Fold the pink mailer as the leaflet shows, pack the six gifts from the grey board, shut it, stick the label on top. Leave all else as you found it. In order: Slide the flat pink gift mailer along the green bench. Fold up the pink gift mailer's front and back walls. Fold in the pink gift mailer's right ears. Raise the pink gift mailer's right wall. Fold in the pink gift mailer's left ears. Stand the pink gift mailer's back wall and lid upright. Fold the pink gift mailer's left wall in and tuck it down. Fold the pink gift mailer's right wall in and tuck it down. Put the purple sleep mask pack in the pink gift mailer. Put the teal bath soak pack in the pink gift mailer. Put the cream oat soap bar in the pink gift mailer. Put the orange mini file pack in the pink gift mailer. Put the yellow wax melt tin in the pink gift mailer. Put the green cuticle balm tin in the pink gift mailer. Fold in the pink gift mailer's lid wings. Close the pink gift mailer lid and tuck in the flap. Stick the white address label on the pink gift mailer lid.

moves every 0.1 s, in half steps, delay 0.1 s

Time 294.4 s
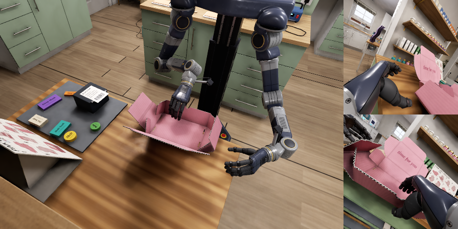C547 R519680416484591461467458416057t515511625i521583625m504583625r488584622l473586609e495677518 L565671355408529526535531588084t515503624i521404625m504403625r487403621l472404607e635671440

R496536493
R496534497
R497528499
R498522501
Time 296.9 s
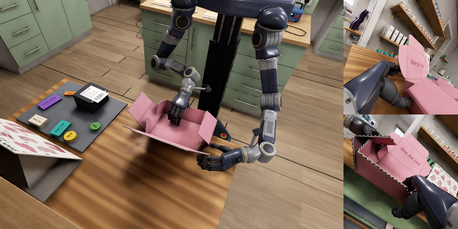C547 R518687414483589459467455417058t515511625i521584625m504583625r488584622l473586609e489675519 L540672362416524549554524581084t513503624i521404625m504403625r487403621l472404607e628667430

R495510496529502486500e557518480 L477496517517512502500t503500501
R495512498532500487500t501499500e527508462 L492498518507506501500
R495510498535498485500m500501502e487494439 L499500519504502500500t504500501
R495508496539500483500 L501502522t504500500
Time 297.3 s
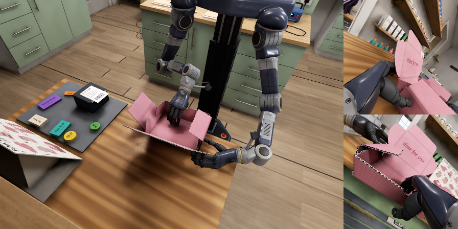C547 R517686414489596474464472411057t515510624i521584625m505581625r488584622l473586609e498678514 L537671366420517558560515578084t514503625i521403625m504403625r487403621l472404607e626665426

R494506494540500482500m499502502 L502502524
R495504496540500482500 L505502525501498497500
R496504497539500483500m499505503 L506500527501496497500
R497506499535500485500t500501500m499506503 L506500527500496500500
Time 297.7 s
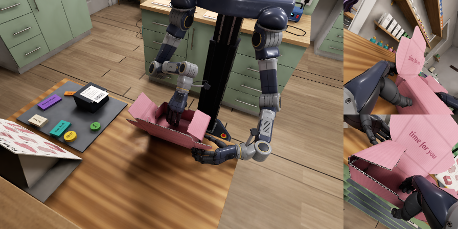C547 R517683413499600499462499407057t516509624i521584625m505579625r488584622l473586609e488672496 L538671371420517558560514579084t516502625i521403625m504403625r487403621l472404607e627668430

R498508501530500488500i500500501m499507503 L506500527
R499510503520500491500m499508502 L506500527500498500500t501501499i500502500e512510525
Rt499501501i501499501m499509502 L505500522
Ri501499500m499509501 L503500517500498500500t500502500i500503501
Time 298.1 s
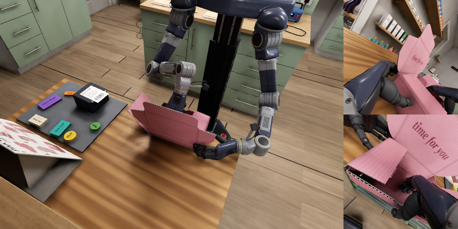C547 R517682412506599513463514408057t516510624i520584626m504580626r488584622l473586609e486667486 L540671376419517556558514580084t516502624i521402625m504403625r487403621l472404607e630671437

Rm499510501 L501500511t500502500
Rt499502500i501498500 L499500507i500504501
Rm499510501 Lt500501500
Rt500502500
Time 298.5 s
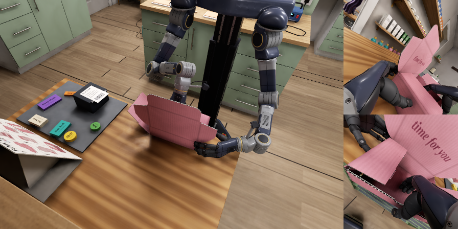C547 R517682412506599513462514408058t515510625i521585625m504581626r488584622l473586609e486667486 L541671377419517555558514580085t516503624i521403625m504403625r487403621l472404607e630672439

R500514504508498498500i501497500m499510500 Lt499500500i500504500
Rm499510501
Rm499510501
hold
